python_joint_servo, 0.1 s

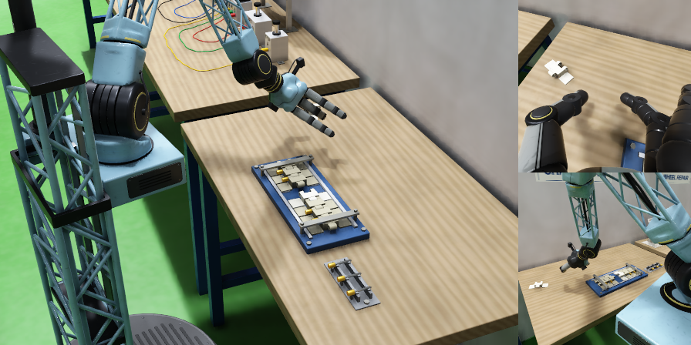R joints -46 37 -42 139 163 37 -54, 675 68 118, 73 2 -68, 4 -100 1, 57, tips 0 -41 176, 30 125 157, 0 39 178, -30 125 157. Torso joints 543. Base. Camera -426 -1474 1138, 43 72 -55, 85 -52 -2
arm.servo_j([-0.799, 0.645, -0.733, 2.426, 2.838, 0.639, -0.943])
arm.gripper.move(0.057)
arm.move_thumb(0.000, -0.041, 0.176)
arm.move_index(0.030, 0.125, 0.157)
arm.move_middle(0.000, 0.039, 0.178)
arm.move_ring(-0.030, 0.125, 0.157)
torso.move(0.543)
base.move(0.000, 0.000, 0.000)

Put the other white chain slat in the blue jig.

arm.servo_j([-0.885, 0.684, -0.800, 2.422, 2.854, 0.632, -0.866])
arm.move_index(0.030, 0.124, 0.157)
arm.move_middle(0.000, 0.038, 0.178)
